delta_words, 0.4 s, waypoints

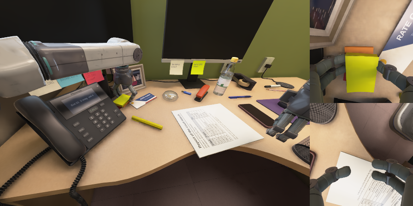R 399 254 213, 0 100 1, -76 0 -65, 35, tips 0 -27 130, 12 25 130, -12 25 131. L -143 316 456, -4 100 2, 92 4 -38, 50, tips 0 33 139, 12 -34 141, -12 -34 141. Head -6 8. Camera 341, 3 60 80, 100 -5 0

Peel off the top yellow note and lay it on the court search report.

R right 0 open 1t500500500i500500500m500501500 L left 1 down 2 tipaway 0 close 15t500492498i500507499m500506499
